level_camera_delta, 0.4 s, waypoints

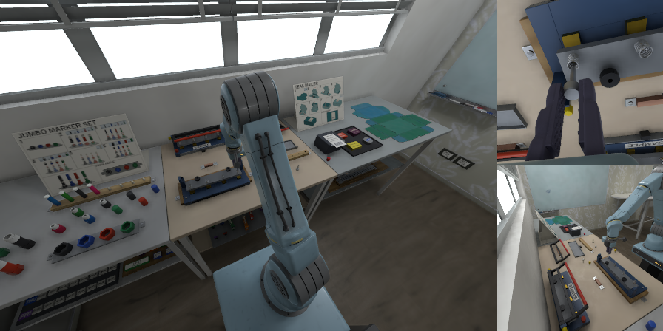R -62 557 550, 0 100 1, -92 1 -39, 14. Head -23 46. Camera 669, 0 72 70, 100 0 0

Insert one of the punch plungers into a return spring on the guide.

R500503501499500501496 E500500
